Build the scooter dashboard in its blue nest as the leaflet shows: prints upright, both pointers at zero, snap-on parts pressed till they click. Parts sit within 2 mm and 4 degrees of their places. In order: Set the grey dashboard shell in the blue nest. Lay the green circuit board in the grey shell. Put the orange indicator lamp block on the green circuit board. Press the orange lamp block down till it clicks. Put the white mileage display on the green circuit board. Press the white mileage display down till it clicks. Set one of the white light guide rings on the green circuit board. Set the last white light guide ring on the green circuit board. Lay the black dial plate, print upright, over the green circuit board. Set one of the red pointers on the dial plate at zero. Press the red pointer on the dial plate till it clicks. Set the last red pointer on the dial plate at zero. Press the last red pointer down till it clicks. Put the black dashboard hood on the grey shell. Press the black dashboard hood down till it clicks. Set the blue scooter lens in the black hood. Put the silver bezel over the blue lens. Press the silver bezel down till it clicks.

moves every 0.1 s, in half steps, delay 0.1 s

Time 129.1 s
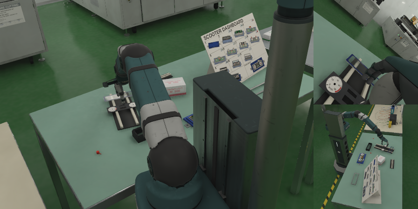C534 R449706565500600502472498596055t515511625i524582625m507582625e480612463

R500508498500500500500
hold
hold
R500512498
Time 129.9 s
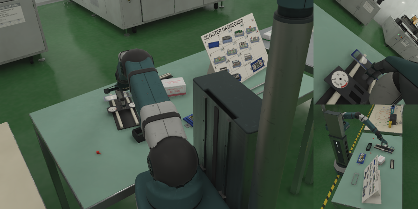C534 R449714564500600502472498596055t515511624i524582625m507582625e480615464

R500518498
R500510500
hold
R500500500
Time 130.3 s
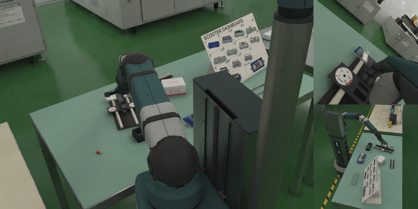C534 R448716564500600502472498596055t515511625i524582625m507582625e480617465

hold
Rt500505500i500495500m500495500
hold
Rt500505500i500495500m500495500
Rt500504500i500495500m500495500
Rt500504500i500495500m500495500
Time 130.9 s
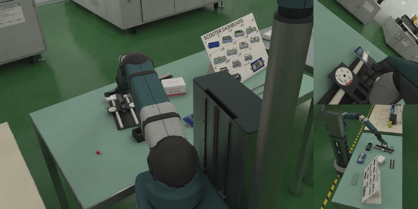C534 R448716564500600502472498596047t515516625i524578625m507577625e480617465

Rt500499500i500499500m500499500
Rt500504499m499499499
hold
Rt500506500i500499500m500498500
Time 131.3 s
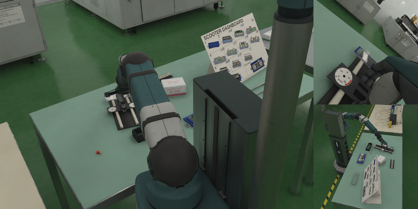C534 R448716564500600502472498596044t515516624i524576625m506575625e480617465

Rt500504500i500497500
R500498500
R500486500
R501472498
